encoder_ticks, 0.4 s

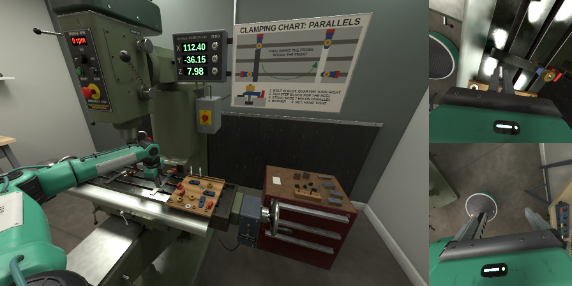R joints 162 71 -124 110 -57 115 -140, 393 -423 380, 0 0 -100, 0 -100 0, 110. L joints 66 85 -68 94 85 -82 -56, 517 615 51, 10 3 -99, 91 41 11, 8. Torso joints 678. Base. Head 32 24. Camera 132 50 553, 77 48 -41, 53 -85 0
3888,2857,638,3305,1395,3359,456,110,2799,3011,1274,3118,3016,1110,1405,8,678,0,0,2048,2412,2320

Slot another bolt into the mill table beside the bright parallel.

3888,2857,638,3305,1395,3359,456,110,2795,3015,1272,3122,3017,1115,1407,0,677,0,0,2048,2412,2320
